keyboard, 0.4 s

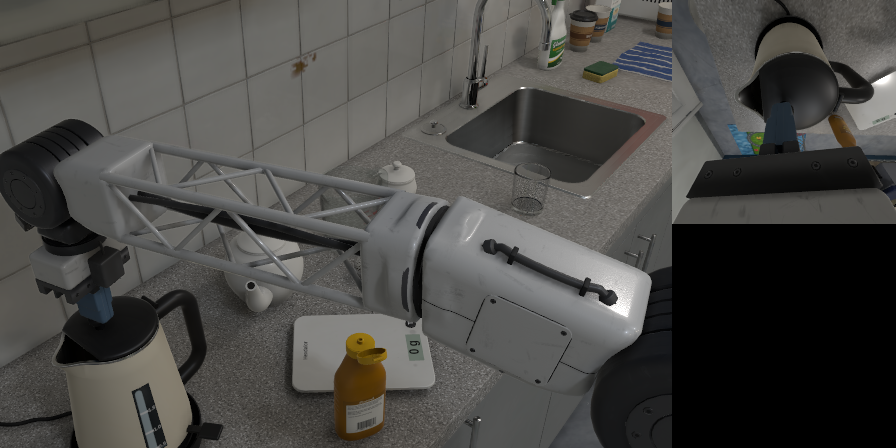R -299 547 639, 0 100 0, 45 0 89, 0. Camera 802, -1 56 83, 100 1 0

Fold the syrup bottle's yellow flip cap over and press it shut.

> d64 r12 s10 q9
